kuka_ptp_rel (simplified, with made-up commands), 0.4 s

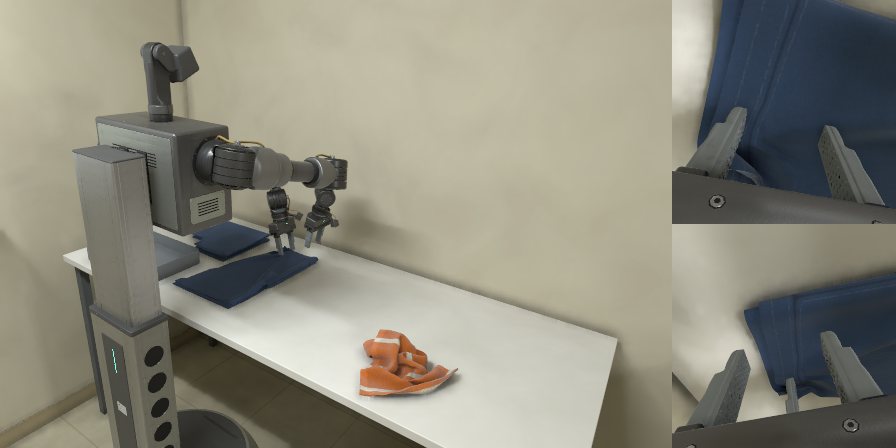R joints 78 10 -99 56 -64 6 45, 614 -90 105, -1 24 -97, -100 -3 0, 60. L joints 66 2 -86 47 -66 -9 42, 586 22 49, 0 -24 -97, -100 -3 0, 61. Torso joints 851. Base. Camera -748 -1157 850, 76 54 -36, 59 -81 4

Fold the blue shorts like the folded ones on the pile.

R: PTP_REL {A1 -1.25, A2 -1.36, A3 -0.99, A4 -1.88, A5 0.60, A6 -0.82, A7 -0.45}
L: PTP_REL {A1 -0.96, A2 -0.53, A3 -1.40, A4 -3.41, A5 1.46, A6 0.59, A7 -2.52}
